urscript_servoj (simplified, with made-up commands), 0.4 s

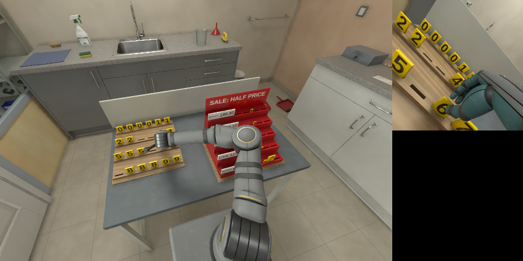R joints 35 75 78 104 -125 62 85, 574 157 68, 15 0 -99, 99 0 15, 12, tips 13 27 105, 18 51 106, 3 51 105. Torso joints 509. Base. Head -17 46. Camera 17 136 703, 67 -20 -72, -28 -96 0
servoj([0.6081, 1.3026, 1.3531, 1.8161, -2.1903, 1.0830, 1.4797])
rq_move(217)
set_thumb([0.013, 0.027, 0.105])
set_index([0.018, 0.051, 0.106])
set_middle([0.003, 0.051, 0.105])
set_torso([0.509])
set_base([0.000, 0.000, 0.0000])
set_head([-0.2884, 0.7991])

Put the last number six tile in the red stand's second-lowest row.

servoj([0.6019, 1.3222, 1.3193, 1.8186, -2.2293, 1.0627, 1.5025])
rq_move(255)
set_thumb([0.013, 0.033, 0.104])
set_index([0.018, 0.043, 0.106])
set_middle([0.003, 0.043, 0.105])
set_head([-0.2897, 0.7992])
